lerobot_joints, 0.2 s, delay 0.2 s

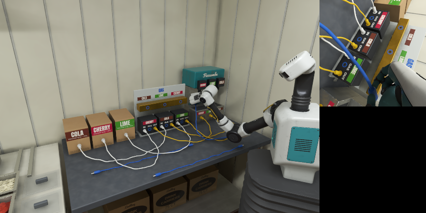R joints 41 23 107 -9 -97 -52, 534 -471 246, 10 -84 -54, 94 26 -22, 4, tips 18 33 106, 18 59 109, 6 45 63, -10 43 56, -22 42 51. Torso joints 298. Base. Camera 281 941 753, 33 -88 -35, -94 -35 0
{"j1.pos": 41.0, "j2.pos": 23.0, "j3.pos": 107.5, "j4.pos": -8.5, "j5.pos": -96.5, "j6.pos": -51.7, "grip.pos": 4, "thumb_x.pos": 18.1, "thumb_y.pos": 33.3, "thumb_z.pos": 106.3, "index_x.pos": 18.2, "index_y.pos": 59.2, "index_z.pos": 109.3, "middle_x.pos": 6.3, "middle_y.pos": 45.1, "middle_z.pos": 63.1, "ring_x.pos": -10.3, "ring_y.pos": 43.2, "ring_z.pos": 56.1, "little_x.pos": -22.0, "little_y.pos": 41.8, "little_z.pos": 51.1, "t1.pos": 297.5, "forward.pos": 0.0, "left.pos": 0.0, "turn_left.pos": 0.0}

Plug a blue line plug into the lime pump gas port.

{"j1.pos": 31.4, "j2.pos": 33.9, "j3.pos": 102.6, "j4.pos": 18.1, "j5.pos": -80.7, "j6.pos": -49.7, "grip.pos": 0, "thumb_x.pos": 19.0, "thumb_y.pos": 51.1, "thumb_z.pos": 95.5, "index_x.pos": 22.1, "index_y.pos": 41.9, "index_z.pos": 97.7, "middle_x.pos": 6.3, "middle_y.pos": 44.4, "middle_z.pos": 63.8, "ring_x.pos": -10.7, "ring_y.pos": 42.7, "ring_z.pos": 55.6, "little_x.pos": -21.3, "little_y.pos": 40.9, "little_z.pos": 51.7, "t1.pos": 297.5, "forward.pos": 0.0, "left.pos": 0.0, "turn_left.pos": 0.0}
